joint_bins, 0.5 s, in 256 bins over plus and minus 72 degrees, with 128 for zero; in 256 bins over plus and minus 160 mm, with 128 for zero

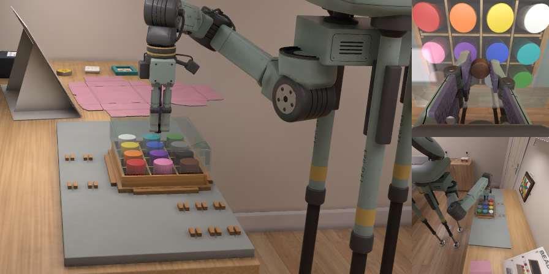R joints 68 104 -64 127 -63 100 -116, 564 -5 136, 0 1 -100, 0 -100 -1, 24. Torso joints 577. Base. Camera 816 1448 576, -23 -92 -30, -97 22 6

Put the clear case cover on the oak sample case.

129 126 125 130 125 127 128 1 128 128 128 128
